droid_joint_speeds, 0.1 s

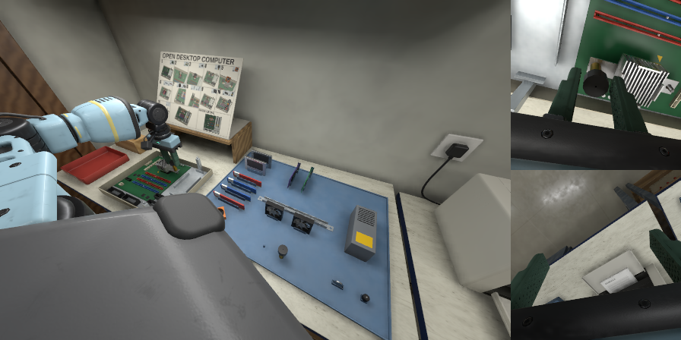R joints 28 117 38 114 -49 108 -140, 331 -374 401, 0 0 -100, 0 100 0, 110. L joints 118 107 -97 91 90 -82 11, 284 694 75, 0 0 -100, -46 89 1, 33. Torso joints 379. Base. Head 49 41. Camera 180 63 509, 49 56 -66, 75 -66 0

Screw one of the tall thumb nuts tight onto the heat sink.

[0.00, 0.00, 0.00, 0.00, 0.00, 0.00, 0.00, 0.00, -0.16, -0.01, 0.11, -0.01, 0.05, 0.04, 1.94, 0.70, -0.001, 0.000, 0.000, 0.00, 0.00, 0.00]
